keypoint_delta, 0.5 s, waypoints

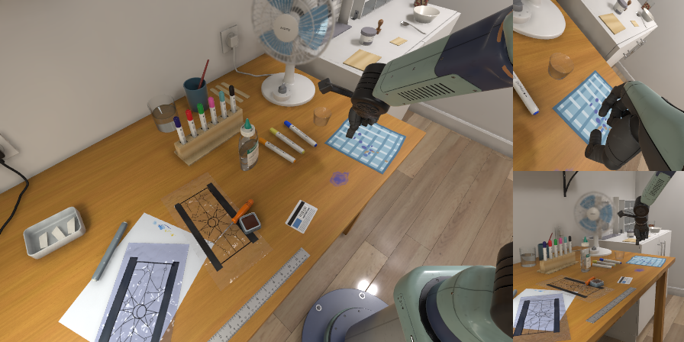R 260 508 537, -1 100 0, 44 0 90, 11, tips 18 28 106, 18 66 108, 6 43 74, -10 40 66, -22 39 60. Camera 619, -1 79 61, 100 1 0

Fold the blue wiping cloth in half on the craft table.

R518514504492500500510500499t500500499i500500500m500500500l501500500
